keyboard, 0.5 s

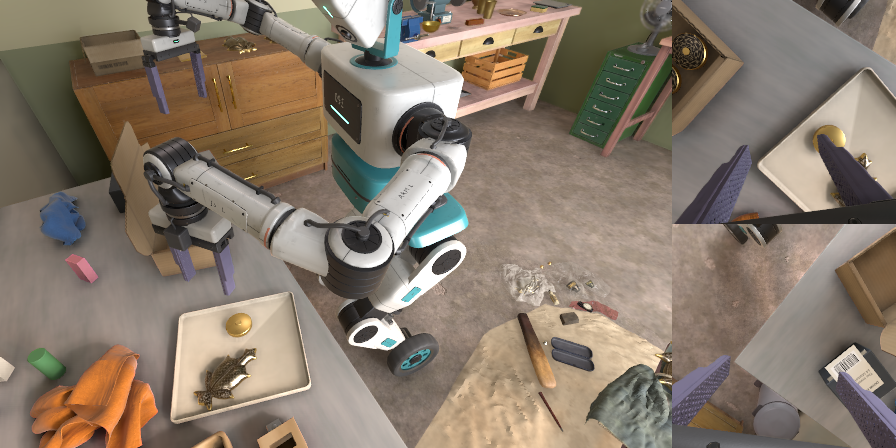R -423 395 947, -5 100 -4, -46 -5 -89, 128. L -252 535 430, -4 100 -3, 93 3 -35, 81. Base. Camera 1374, -1 67 74, 100 1 0

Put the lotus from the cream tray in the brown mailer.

L> d38 f21 s109 i2 q20 l1 z11
